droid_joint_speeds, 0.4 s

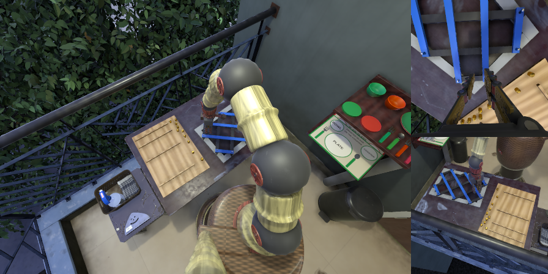R joints -24 35 39 81 -1 25 -65, 553 231 713, 1 -1 -100, -100 0 -1, 25. Torso joints 213. Base. Camera 40 201 1682, 42 4 -90, 10 -99 0

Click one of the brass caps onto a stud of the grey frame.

[-0.39, 0.00, 0.00, 0.00, 0.00, -0.01, 0.38, 0.81, 0.000, 0.000, 0.000, 0.000]
